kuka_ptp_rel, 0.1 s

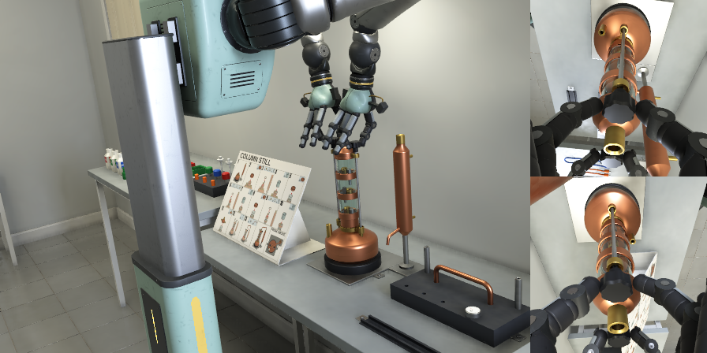R joints 104 27 -112 119 -59 6 -1, 420 -41 364, -4 20 -98, -100 -4 4, 28, tips 0 -26 144, 23 86 142, 0 20 145, -23 81 144. L joints 108 28 -117 121 -54 5 2, 423 53 364, -3 -21 -98, 100 2 -3, 28, tips 0 24 145, 23 -89 140, 0 -22 146, -23 -87 141. Torso joints 920. Base. Camera -519 -1119 674, 50 83 -26, 83 -54 -11

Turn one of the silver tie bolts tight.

R: PTP_REL {A1 1.70, A2 -2.31, A3 -1.92, A4 -2.55, A5 0.39, A6 4.59, A7 -12.95}
R: GRIP(27.1)
L: PTP_REL {A1 0.12, A2 -0.62, A3 0.46, A4 1.73, A5 -1.18, A6 -3.29, A7 14.38}
L: GRIP(26.7)
SET_torso({t1 -1.3})
